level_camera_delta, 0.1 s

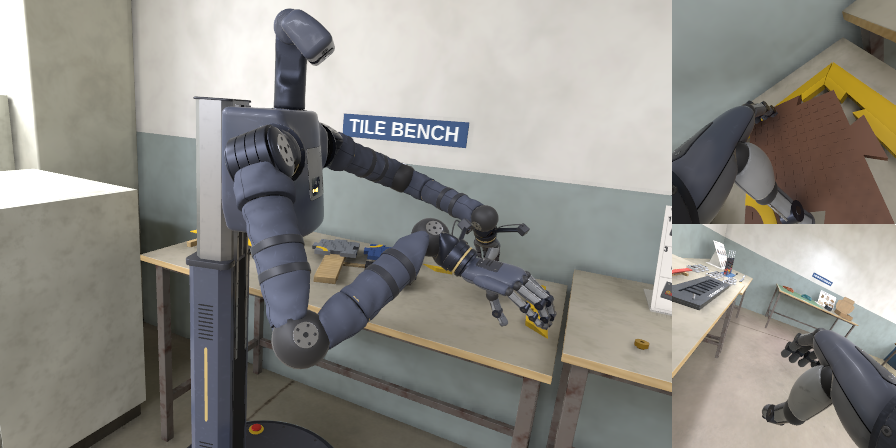R 365 346 771, 49 87 -9, 64 -43 -63, 70, tips 15 4 124, 21 89 125, 4 89 126, -12 89 121, -28 91 108. L 505 458 1338, 8 100 2, -44 5 -90, 96, tips 16 28 114, 21 -118 117, 4 -121 117, -12 -125 109, -28 -111 98. Base. Camera 530, 2 24 97, 100 -6 0

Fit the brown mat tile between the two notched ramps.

R500500500i500500500m500500500r500500500l500499500 L525503523501482499500t496486506i500523507m500517504r500506503l500500500 B500500500
